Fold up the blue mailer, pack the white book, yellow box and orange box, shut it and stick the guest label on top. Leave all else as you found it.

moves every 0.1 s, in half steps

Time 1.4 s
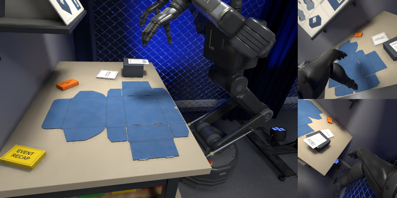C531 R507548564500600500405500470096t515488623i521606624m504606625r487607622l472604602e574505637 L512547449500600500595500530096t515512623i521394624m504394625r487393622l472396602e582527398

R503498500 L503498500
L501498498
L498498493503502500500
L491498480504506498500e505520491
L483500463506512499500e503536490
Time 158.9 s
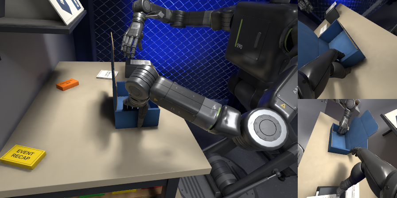C531 R488568475500600500474500403096t515477617i521616618m504618619r487618615l472616593e548535549 L499604382502599490519490402009t515459623i521435624m505435624r487435622l473435609e570568336

R483492527500492500500t500501500i500496502m500499500l500497503 L501470498t500508500i500494500m500494500r500493500l500493500
R482494529500492500500t500493496i500498502m500498502r500498501l500498502 L503446500t500522500i500485501m500488501r500491499l500489500
R482494529500494500500t500499498i500498501m500497502l500499501 L503434500t500522501m500488501r500490499l500489500
R483492527502494501500t500503501m500501500 L504434498t500516501i500492501m500493501l499492500
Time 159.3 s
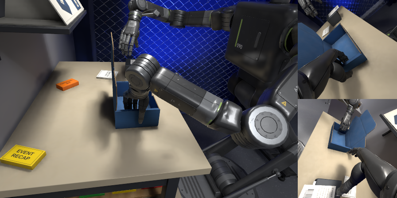C531 R484567481501600500479500402096t515474615i521615619m504616620r487616616l472613596e547535549 L499594382502599490519490402041t515478624i521421625m505423625r487425622l473424609e567564335

R483492527502492501500t500512505i500494502m500498500 L509430492502496501500i500499500m500499501
R483492527500492500500t500500501i500500499m500499500 L518430484502492501500i500503500m500502500r500499500
R483492527500492500500t500499500i500501500m500499501 L532430470504484501500i500503500
R483492527500492500500t500505502i500499501m500498501 L547430458504476501500
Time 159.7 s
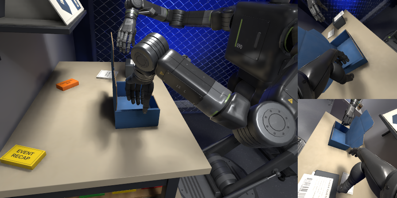C531 R481566486500600500484500401096t515479618i521613619m504615620r487616616l472613596e546534548 L502581379501600491524491403044t515482624i521423625m505424625r487423621l472422609e569561331

R484492526502492501500t500499500i500502500m500500501 L560430445506468502500
R484492526502494501500t500499499 L566428440506464502500
R483492527502494501500m500501500 L570428436506464502500
R482494529500492500500t500499499 L572428437507464501500
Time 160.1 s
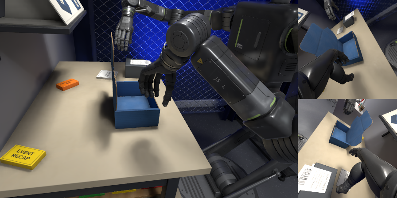C531 R477565492500600500489500401096t515479618i521615619m504615620r487616616l472613596e544534546 L515567368500600496547496412043t515482624i521424625m505424625r487423621l472422609e581559318

R482494529500492500500 L570428436507464501500
R484494526500494500500 L566432440506466502500
R490494515502496501500 L543456463504478501500
R498496506
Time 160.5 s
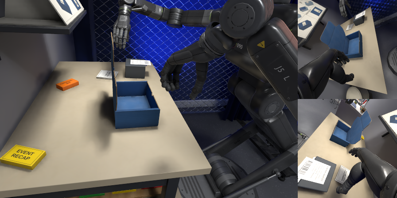C531 R474564497500600500494500400096t515479618i521615619m504615620r487616616l472613596e542533544 L527554357499600500566500425043t515482624i521424625m505424625r487423621l472422609e595553309

hold
hold
hold
hold
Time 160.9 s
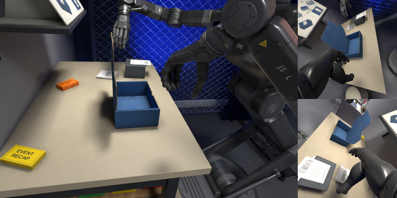C531 R473564497500600500494500400096t515479618i521615619m504615620r487616616l472613596e542533544 L527554357500600500566500425043t515482624i521424625m505424625r487423621l472422609e594553309

L504498498
R503496500 L507496498
L508496499
hold
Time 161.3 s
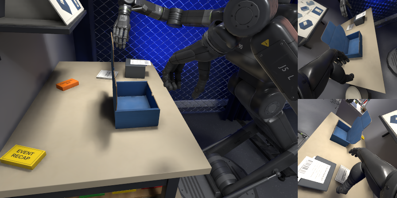C531 R473564497500600501494501400096t515479618i521615619m504615620r487616616l472613596e542533544 L528554357500600500566500425043t515482624i521424625m505424625r487423621l472422609e595553308

L503498500
hold
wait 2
R501506498e497514497 L501506498e501502496
R501522498e493546492 L501522498e501514493
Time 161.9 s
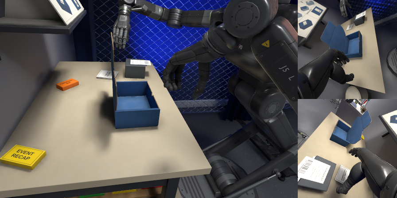C531 R473565497500600500494500400096t515479618i521615619m504615620r487616616l472613596e542534544 L528555356500600500566500425043t515482624i521424625m505424625r487423621l472422609e595553308

R501542498500500497500e490576490 L500542500e502532491
R501554498e490588490 L500552500501500498500e502542491
R500558500e492586491 L500556500e503544490
R502548501e492576494 L503548500e500540490
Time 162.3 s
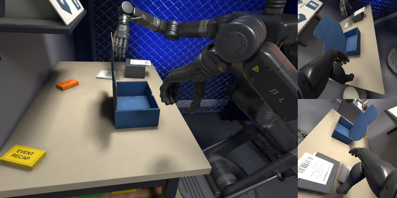C531 R473577497501600500494500400096t515479618i521615619m504615620r487616616l472613596e540551542 L527566356501600501566500425043t515482624i521424625m505424625r487423621l472422609e596561306

R504540501e491570495 L504542501e498540490
R504536501e491570495 L504538501e496540489
R503530500e488570493 L503530500499500502500e490538490
R503514500500500503500e486554492 L503514500e490526490
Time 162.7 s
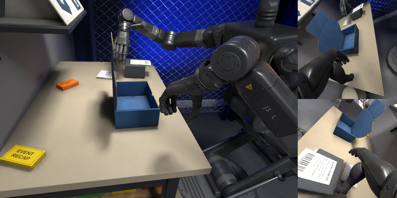C531 R473584497500600500494500400096t515479618i521615619m504615620r487616616l472613596e537568540 L528574357500600500566500425043t515482624i521424625m505424625r487423621l472422609e595570303

R503498500e492528494
hold
hold
hold
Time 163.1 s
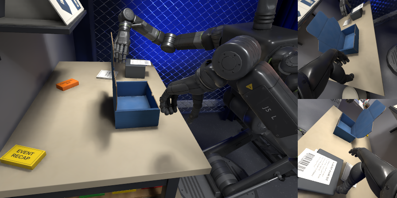C531 R474583497499600500494500400096t515479618i521615619m504615620r487616616l472613596e537569540 L528573356500600500566500425043t515482624i521424625m505424625r487423621l472422609e594570303

hold
B501500500
B509500500
L503498500 B523500499
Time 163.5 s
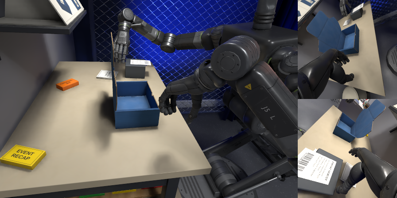C531 R472583497499600500494500400096t515479618i521615619m504615620r487616616l472613596e536569540 L527573356500600500566500425043t515482624i521424625m505424625r487423621l472422609e593570303

B537500499
B544500499
B544500499
B536500499
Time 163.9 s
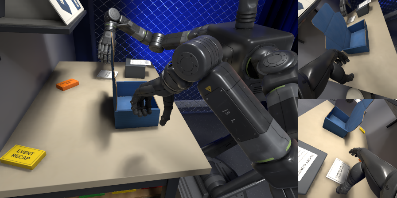C531 R453584494500600500494500400096t515479618i521615619m504615620r487616616l472613596e520569537 L507574353501600500566500424043t515482624i521424625m505424625r487423621l472422609e576570300

B521500499
hold
hold
hold
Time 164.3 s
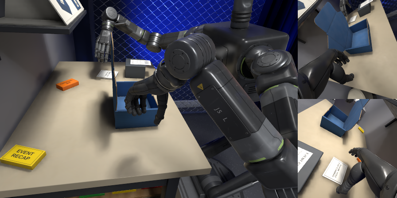C531 R452583494499600500493500400096t515479618i521615619m504615620r487616616l472613596e515569537 L506573353500600500565500424043t515482624i521424625m505424625r487423621l472422609e572570299

hold
hold
hold
hold
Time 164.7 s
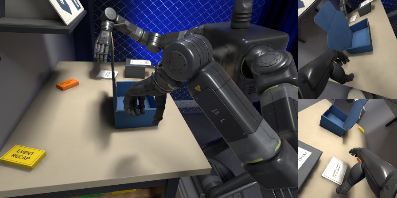C531 R451584493500600500493500400096t515479618i521615619m504615620r487616616l472613596e515569536 L505574353501600500565500424043t515482624i521424625m505424625r487423621l472422609e571570299

hold
R504498501
hold
R500498500
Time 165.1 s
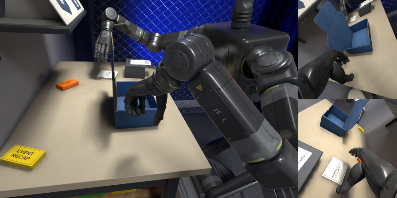C531 R451584493500600500493500400096t515479618i521615619m504615620r487616616l472613596e515569536 L505574353500600500565500424043t515482624i521424625m505424625r487423621l472422609e571570299

Re504484511
Re508468522
Re510460526
Re510460523
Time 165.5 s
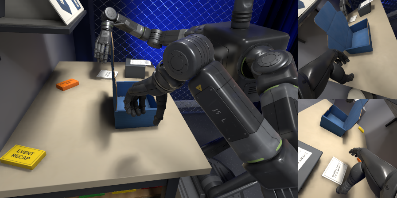C531 R451584493500600501493501400096t515479618i521615619m504615620r487616616l472613596e516564540 L505574353500600500565500424043t515482624i521424625m505424625r487423621l472422609e571570299

Re509462520
Re509462518
Re509464515
R503496500e507464513
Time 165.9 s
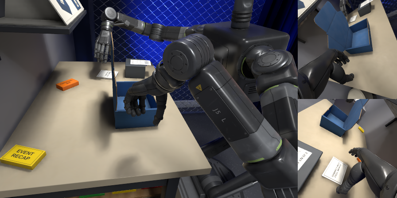C531 R451584493500600500493500400096t515479618i521615619m504615620r487616616l472613596e518556544 L505574353500600500565500424043t515482624i521424625m505424625r487423621l472422609e571570299

Re507466511
Re504464508
Re507464508
Re503470505
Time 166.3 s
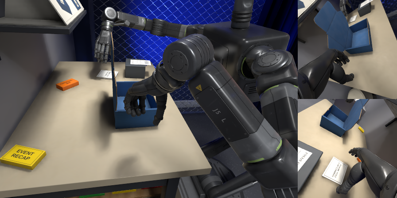C531 R451584494500600500493500400096t515479618i521615619m504615620r487616616l472613596e520547546 L505574353500600500565500424043t515482624i521424625m505424625r487423621l472422609e571570299

hold
hold
hold
R500528497
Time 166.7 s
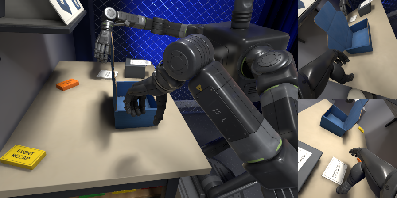C531 R451584493500600500493500400096t515479618i521615619m504615620r487616616l472613596e520546546 L505574353500600500565500424043t515482624i521424625m505424625r487423621l472422609e571570299

R498558496
R500570497
R500562497
R500554497e501514498
